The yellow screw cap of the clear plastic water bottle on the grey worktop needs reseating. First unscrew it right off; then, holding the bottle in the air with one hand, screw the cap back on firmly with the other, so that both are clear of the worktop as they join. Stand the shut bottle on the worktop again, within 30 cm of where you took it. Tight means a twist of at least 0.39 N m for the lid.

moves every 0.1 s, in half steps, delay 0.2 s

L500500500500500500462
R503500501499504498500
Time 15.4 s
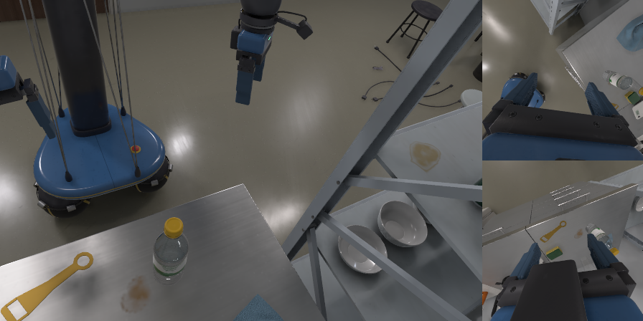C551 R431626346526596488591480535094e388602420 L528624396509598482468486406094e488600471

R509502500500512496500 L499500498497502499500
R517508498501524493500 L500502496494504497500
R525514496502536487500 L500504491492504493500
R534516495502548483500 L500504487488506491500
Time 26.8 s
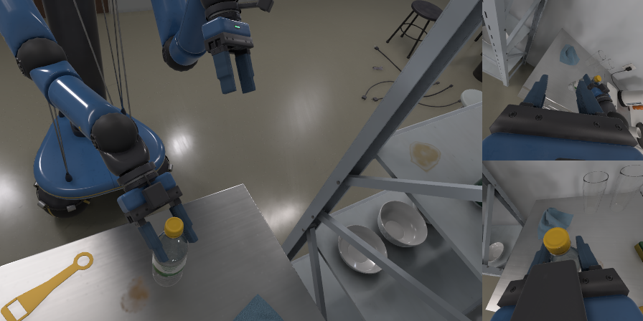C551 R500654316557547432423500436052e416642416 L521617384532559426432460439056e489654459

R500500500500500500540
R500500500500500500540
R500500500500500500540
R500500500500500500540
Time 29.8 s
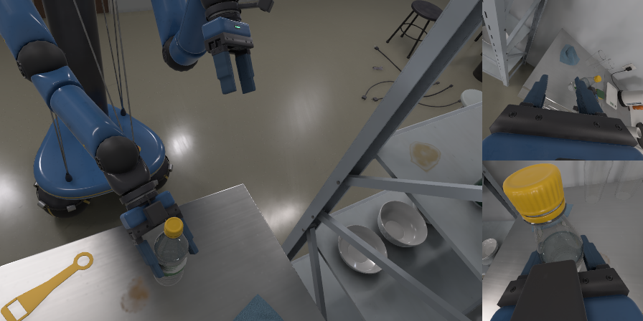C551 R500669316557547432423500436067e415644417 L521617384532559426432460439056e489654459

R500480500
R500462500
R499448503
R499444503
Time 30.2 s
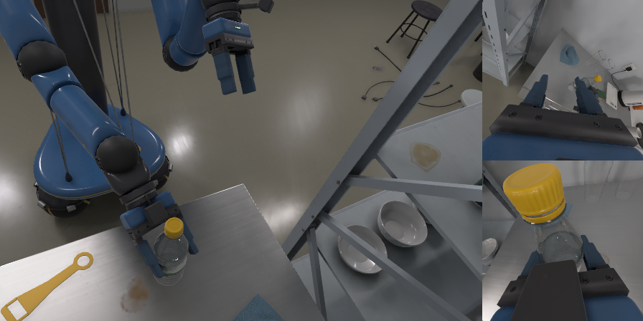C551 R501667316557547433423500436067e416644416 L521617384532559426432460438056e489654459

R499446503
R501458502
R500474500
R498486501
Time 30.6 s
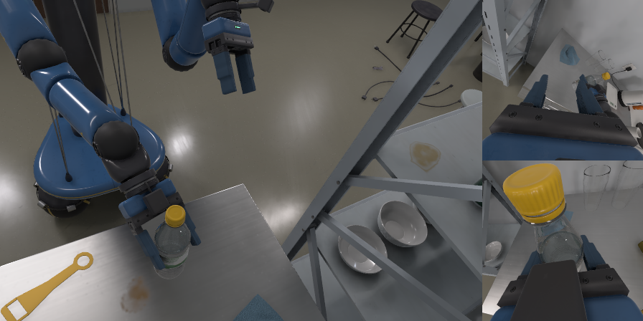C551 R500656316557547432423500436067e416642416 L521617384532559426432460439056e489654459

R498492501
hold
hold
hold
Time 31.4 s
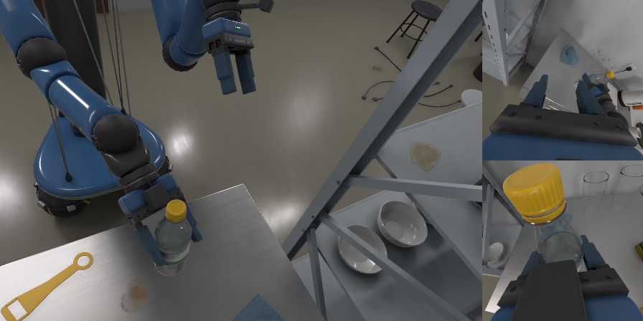C551 R501654316557547432423500436067e416641416 L521617384532559426432460438056e489654459

R499496503
hold
hold
R497494511497498499500 L499494485506502503500
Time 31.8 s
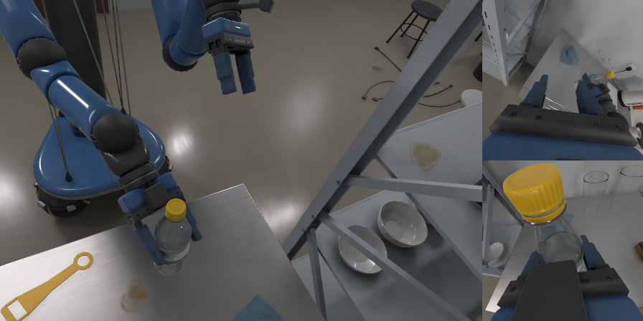C551 R500654316557547432423500436067e416642416 L521617384532559426432460438056e489654459

R495494521493496499500 L497488465515504508500
R493494533490496499500 L489482442526506511500
R492492545485496497500 L482482428535506515500
R489492551482494496500 L473486433537508514500
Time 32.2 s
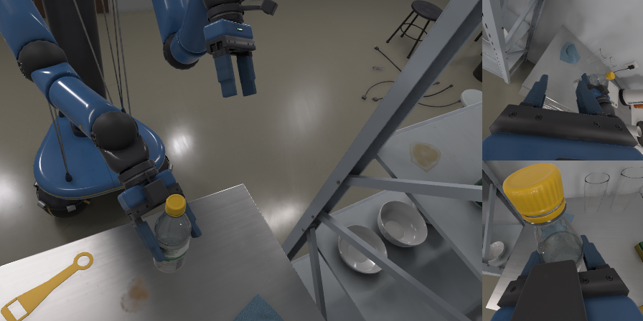C551 R500653319558545432425498434067e415648419 L521615378528567431433462436056e489643453

R488492554482494496500 L467492443536508512500
R490490553483494498500 L461496453534508513500
R492490545485496497500 L455500463532510512500
R494492540486496496500 L452504469530510509500
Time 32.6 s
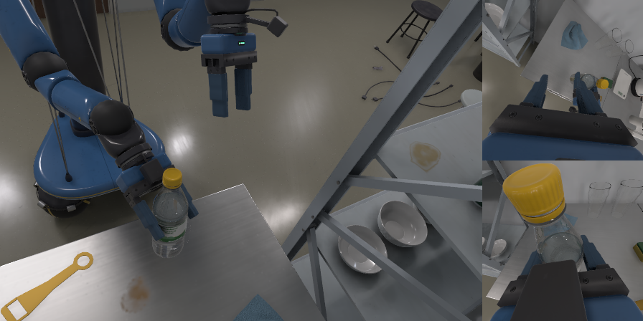C551 R498652330562535429427491432067e411662428 L515614363517586452432475431056e487618443

R494494535487496498500 L445506473524510507500
R495494528490498499500 L434506479517510507500
R497494515 L435504485511510503500
R499494507497500499500 L443500487503510501500
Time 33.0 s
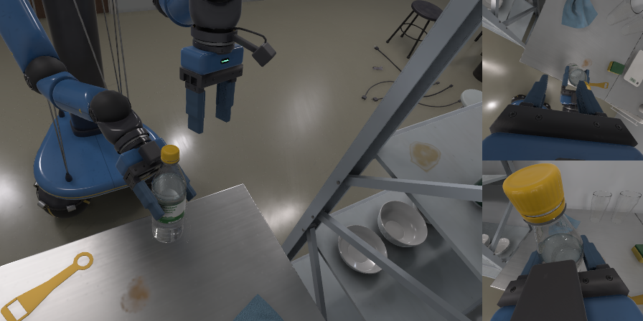C551 R497651338564527428429485431067e408669433 L503615357507595471428485432056e480599440

R499496503 L457498491500508500500
L472500495
L485498497500502500500
hold
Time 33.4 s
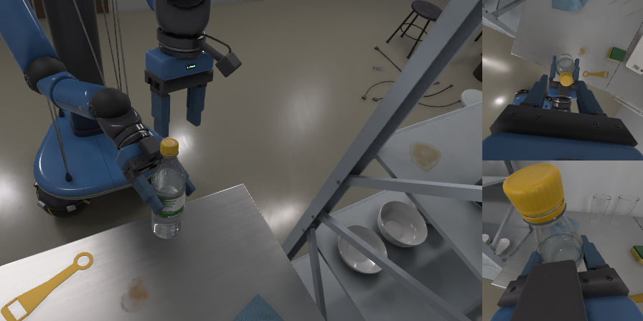C551 R496651340564525428429484431067e407669434 L491616354505596474424487436056e475596439

hold
hold
hold
hold
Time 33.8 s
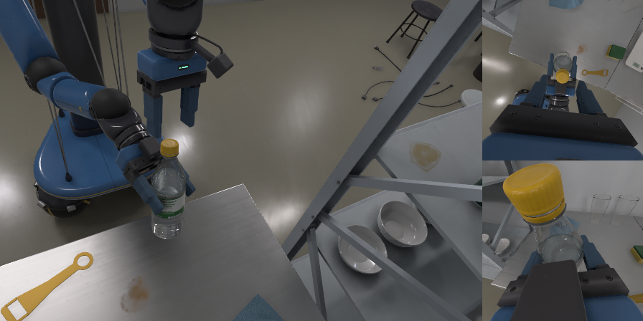C551 R497651340564525428429484431067e407669434 L491616354505596474424487437056e475596439

L497496504
hold
hold
L499500503500500500490
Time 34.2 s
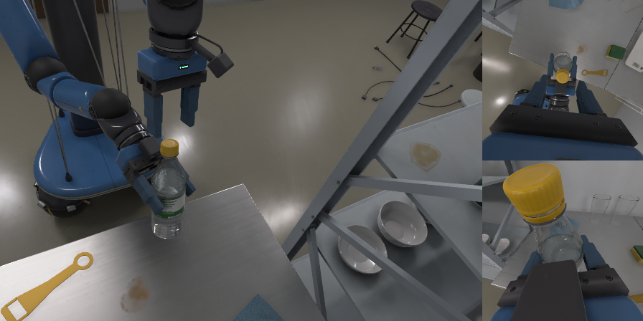C551 R497651340564525428429484431067e407669434 L491615354505596474424486437056e475596439

L500510500
L500522496
L501532493
L501536490
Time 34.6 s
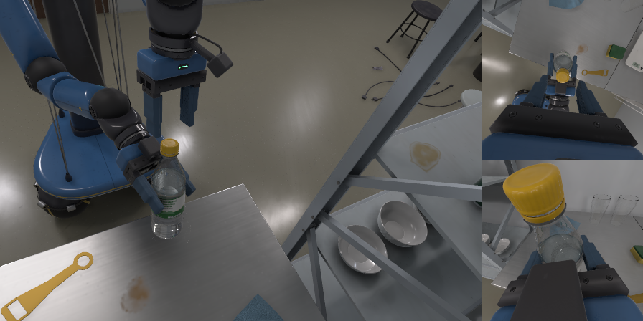C551 R496651340564525428429484431067e407669434 L491617354505596474424486437046e475598439

L501532493
L500522496
L499510498
hold
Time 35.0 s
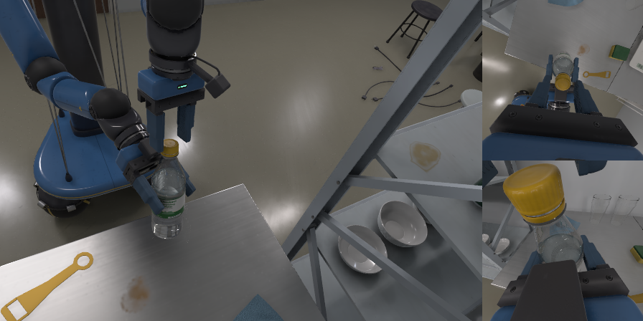C551 R497651340564525428429484431067e407669434 L491625352505596474424487437046e475601439

hold
L499498503499500498460
L499498503499500498460
L498498501500500500460
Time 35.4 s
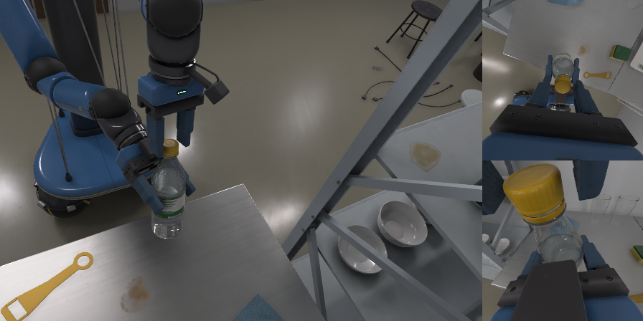C551 R497651340564525428429484431067e407669434 L491625352505596474424487437046e475602439

hold
L499498503498500501460
L499498503500500500469
L501498502500500500500
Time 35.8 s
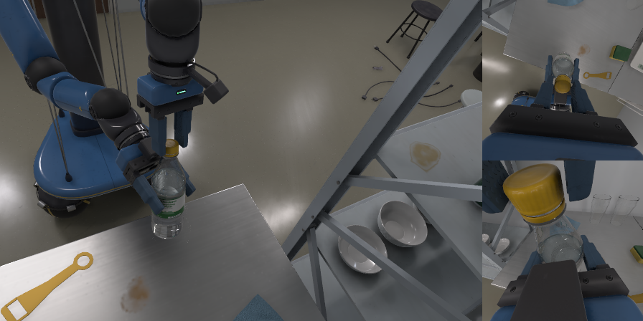C551 R496651340564525428429484431067e407669434 L491625351505596473424487437031e475602439

L499498503499492503500
L499498503498480505500
L498498501497462511500
L498498501497442515500
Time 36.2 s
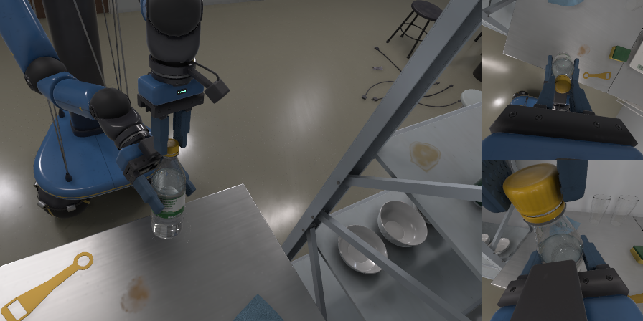C551 R497651340565526429430484430067e407669434 L491625352505596473426486434030e475602439

R498496501501508497500 L499498503495424521500
L499498503495410525500
L501498502495402528500
R499496503500500500500 L501498502493398529500
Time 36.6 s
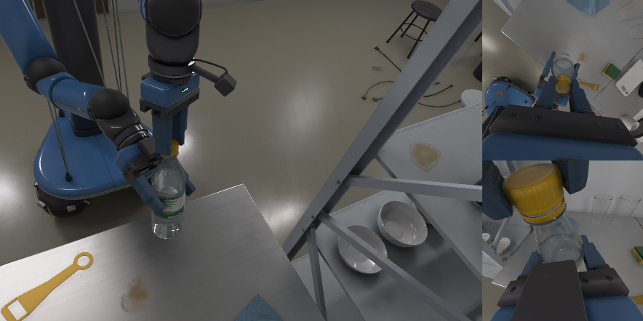C551 R497651340564525428429485432067e407669434 L491625352505596473466477409030e475602439

L498498501495398528500
R498496501500498500500 L498498501495398528500
L498496501493396529500
L499498503495396528500
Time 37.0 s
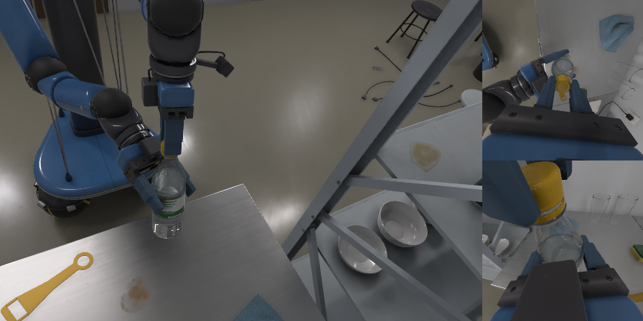C551 R497651340564526427428485432067e408669434 L491625352505596474545474414030e475602439

L501498502495398528500
L501498502493396529500
L499498503495396528500
L499498503495398528500
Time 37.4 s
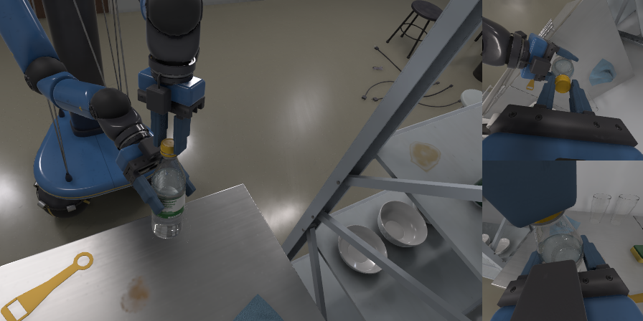C551 R497651340564526428429485431067e408669434 L491625352505596473596488474030e475602439

L498498501495398528500
L499498503495396528500
L501496502493396529500
L501498502495396528500
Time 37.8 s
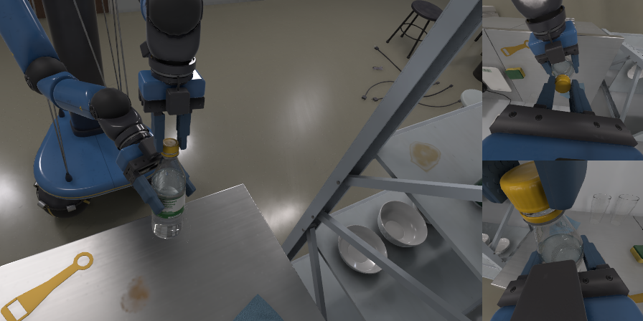C551 R497651340564526428429485431067e408669434 L491625352505596473579512559030e475602439

L501498502495396528500
L499498503495396528500
L499498503495398528500
L499498503495396528500
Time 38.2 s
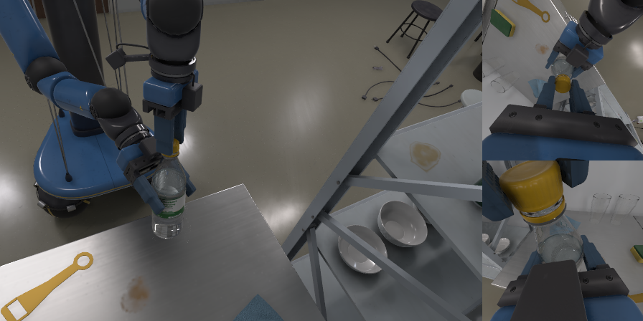C551 R497651340564526428429484431067e408669434 L491625352505596473519525595030e475602439

L501498502495396528500
L501498502495400528500
L499498503495410525500
L499496503495422521500
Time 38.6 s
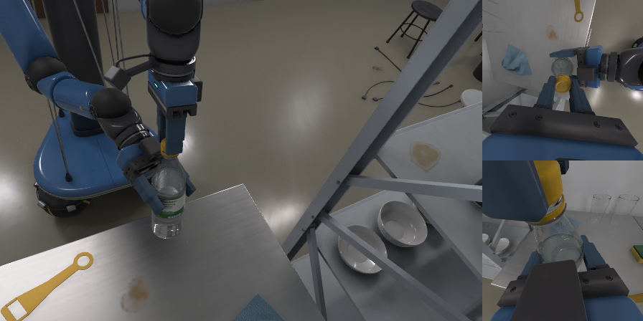C551 R497651340564526428429484431067e408669434 L491625352504596473441524577030e475602439

L500492504497442515500
L498486505499458510500
L498476508499472507500
L497468511498482505500
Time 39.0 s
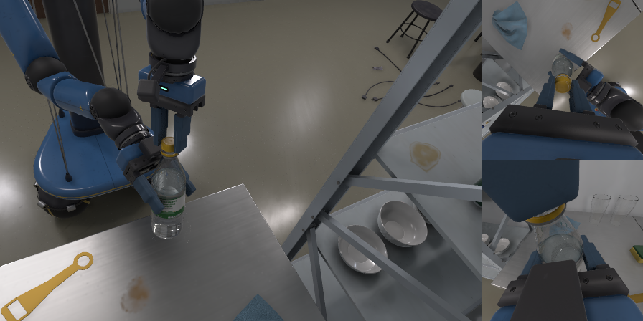C551 R497651340564526428429484432067e408669434 L491624352505596473408514535030e475601439

L497468511499488503500
L498472508499494503500
L498478508
L498486505500500500500
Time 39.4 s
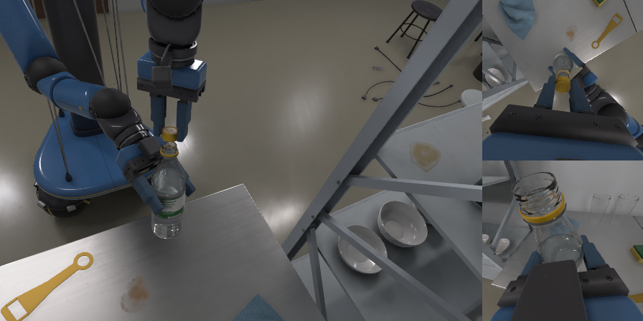C551 R496651340564526428429485431067e407669434 L491618354505596473403511523030e475598439

L499492503
hold
hold
L499512498
